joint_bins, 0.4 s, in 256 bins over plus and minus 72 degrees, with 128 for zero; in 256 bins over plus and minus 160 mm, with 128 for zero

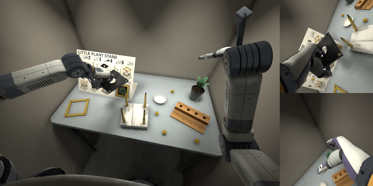R joints 45 13 -18 125 -8 -110 94, 598 -200 1232, 74 34 -57, 42 -91 0, 96, tips 15 -12 123, 21 106 124, 4 106 125, -13 107 122, -28 104 102. L joints 68 70 -73 116 62 -56 13, 540 293 1028, 12 18 -98, -84 55 0, 23, tips 16 -20 107, 16 -73 108, 6 -44 65, -10 -41 58, -19 -36 59. Torso joints 770. Base. Camera 127 15 1480, 65 13 -75, 19 -98 0

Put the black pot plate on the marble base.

128 128 128 128 128 128 128 255 128 128 128 128 128 128 128 128 128 128 128 128 128 128 128 135 120 132 119 155 125 91 23 128 128 128 128 128 128 128 128 128 128 128 128 128 128 128 128 128 128 128
